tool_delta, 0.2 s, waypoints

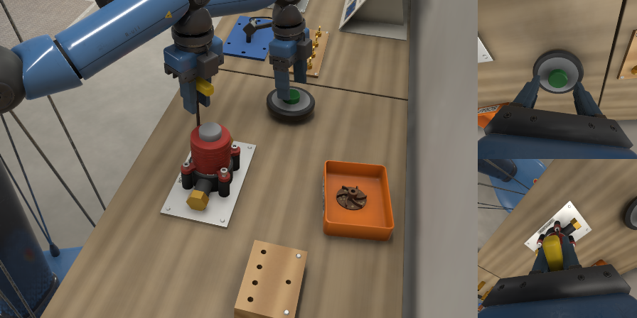R -70 551 721, 0 100 0, 72 0 69, 22. L 129 639 899, 13 99 -9, 55 0 83, 66. Base. Camera 711, 1 70 72, 100 -2 0

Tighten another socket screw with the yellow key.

R500499500500500446478 L500500500500500500500 B500500500
